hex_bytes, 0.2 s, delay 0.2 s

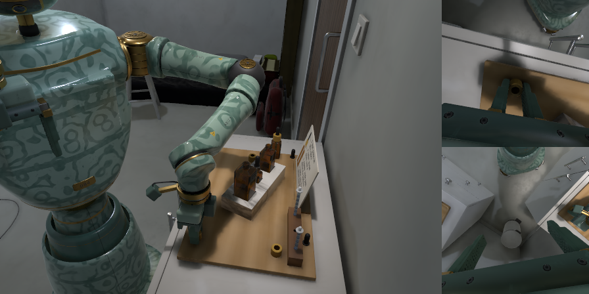R -314 286 378, 0 100 0, 76 0 66, 110. L -56 571 484, 0 100 0, 18 0 98, 23. Base. Camera 600, 0 56 83, 100 0 0

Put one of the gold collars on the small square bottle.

8008008008008008000008028037007FF8017C8FEF800800800
